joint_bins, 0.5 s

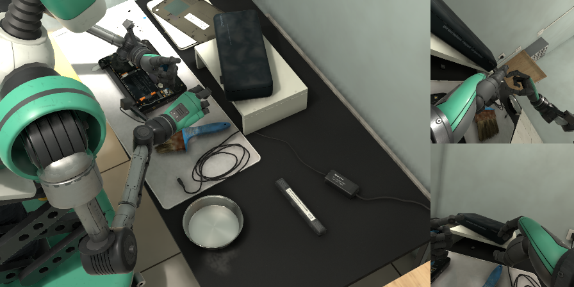R joints 29 23 -55 105 111 36 -69, 534 52 146, 57 48 -67, 79 -7 61, 32, tips 15 23 125, 24 70 125, 6 70 125, -10 40 66, -21 39 59. L joints 54 48 -68 63 -4 71 131, 485 156 131, -41 -91 4, -91 41 -2, 0, tips 67 -95 80, 23 -42 60, 5 -41 60, -12 -35 48, -29 -43 57. Torso joints 6. Camera 126 -988 1412, 24 56 -79, 88 -47 -6

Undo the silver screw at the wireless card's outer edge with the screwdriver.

128 128 128 128 128 128 128 84 128 128 128 128 128 128 128 128 128 128 128 128 128 128 128 158 103 110 77 95 187 141 0 128 128 128 128 128 128 128 128 128 128 128 128 128 128 128 128
